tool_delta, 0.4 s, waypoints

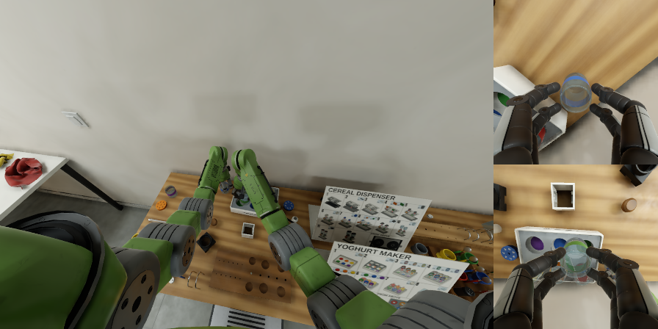R -9 703 396, 0 100 0, -99 0 11, 29, tips 19 -22 146, 18 24 147, -18 23 147, -18 -24 147. L -131 810 523, 0 100 0, -55 0 83, 46, tips 18 31 147, 18 -31 147, -18 -31 146, -18 31 147. Base. Camera 878, 0 77 64, 100 0 0

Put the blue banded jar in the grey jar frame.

R500500500500500500485t500510497i500482494m500482494r500519494 L500500500500500500486t500492500i500507500m500506500r500493500 B500500500
